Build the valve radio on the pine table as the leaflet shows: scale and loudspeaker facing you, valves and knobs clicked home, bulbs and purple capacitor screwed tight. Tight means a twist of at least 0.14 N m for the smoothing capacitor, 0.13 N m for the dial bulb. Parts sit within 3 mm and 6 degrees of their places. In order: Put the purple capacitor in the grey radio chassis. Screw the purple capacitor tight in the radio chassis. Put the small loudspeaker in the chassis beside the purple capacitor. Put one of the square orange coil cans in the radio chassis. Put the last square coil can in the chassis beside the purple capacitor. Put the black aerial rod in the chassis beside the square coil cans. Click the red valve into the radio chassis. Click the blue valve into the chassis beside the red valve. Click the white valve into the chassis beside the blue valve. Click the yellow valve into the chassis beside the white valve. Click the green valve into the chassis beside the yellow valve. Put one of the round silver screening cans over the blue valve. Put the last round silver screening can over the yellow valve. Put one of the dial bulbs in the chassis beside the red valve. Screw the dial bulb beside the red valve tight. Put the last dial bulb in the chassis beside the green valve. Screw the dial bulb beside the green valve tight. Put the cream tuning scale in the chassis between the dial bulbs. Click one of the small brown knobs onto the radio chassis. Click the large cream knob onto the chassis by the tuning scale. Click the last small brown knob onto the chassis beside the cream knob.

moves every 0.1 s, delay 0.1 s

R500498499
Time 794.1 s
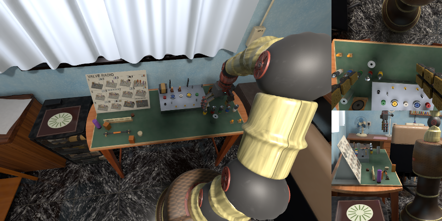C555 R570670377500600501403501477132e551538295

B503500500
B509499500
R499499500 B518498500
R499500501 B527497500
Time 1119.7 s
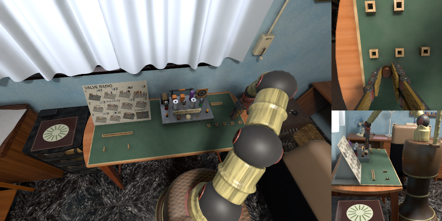C555 R628729398500600500401500488024e589586333

R478473489
R465476485
R455481483
R448484483
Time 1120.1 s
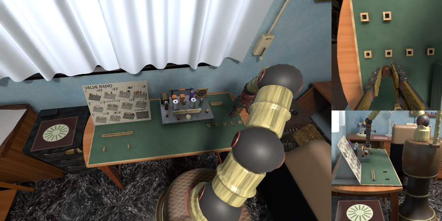C555 R620719395501600501401501488024e583576328

R446485486
R446485489
R445485492
R445485497
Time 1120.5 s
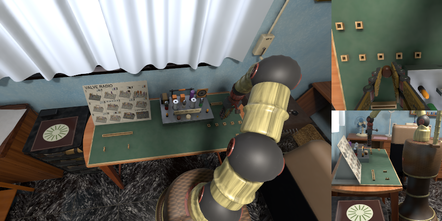C555 R599713389501600501401501488024e571566324

R444485500
R445486504
R446487506
R451490508
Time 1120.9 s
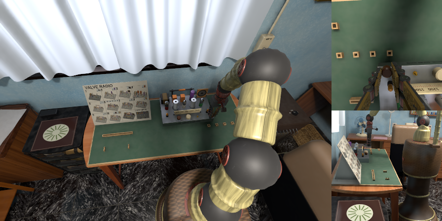C555 R577708389501600501401501488024e559560321

R458495509
R469505507
R479514505
R489517503
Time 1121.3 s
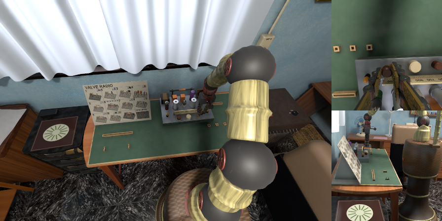C555 R560706393501600501401501488024e551559323

R496514501
R499507499
hold
R500498499
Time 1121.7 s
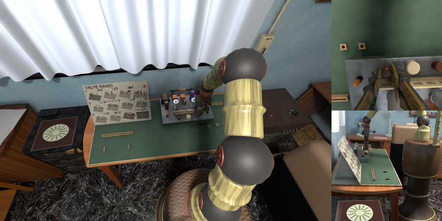C555 R557713393500600501401500488024e550563326

hold
hold
hold
hold
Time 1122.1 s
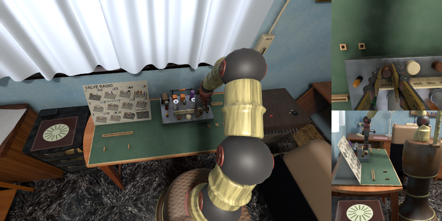C555 R557713394500600501401500488024e550563326

R500498499
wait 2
R501500499
R501502498
R500503498
R500503499
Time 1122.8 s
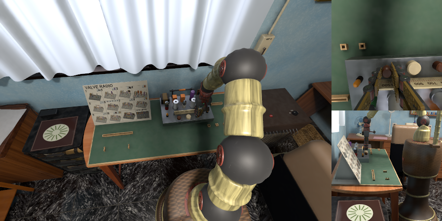C555 R557713394500600501401500488024e550563326

R500504499
R500506499
R500508499
R500507499
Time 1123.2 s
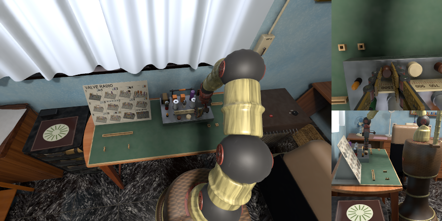C555 R557716394500600501401500488024e551565328

R500507499
R500509499
hold
hold
